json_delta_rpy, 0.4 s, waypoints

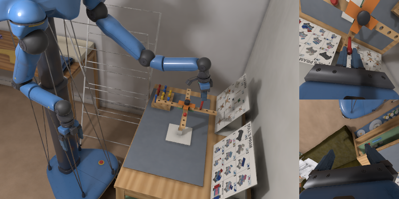R 223 -237 973, 14 -2 -99, 14 99 0, 94. L 730 306 1127, 17 11 -98, -50 87 1, 18. Base. Camera 927 -877 2004, -32 71 -63, 88 46 7

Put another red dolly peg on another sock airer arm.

{"right": {"position": {"x": 1.6, "y": 0.9, "z": 0.0}, "rotation": {"roll": -0.1, "pitch": 0.1, "yaw": 0.0}}, "left": {"position": {"x": -0.7, "y": 0.6, "z": -36.4}, "rotation": {"roll": -0.2, "pitch": 0.5, "yaw": 0.0}, "grip": 0.00}, "base": {"forward": 0.0, "left": 0.1, "turn_left": 0.0}}
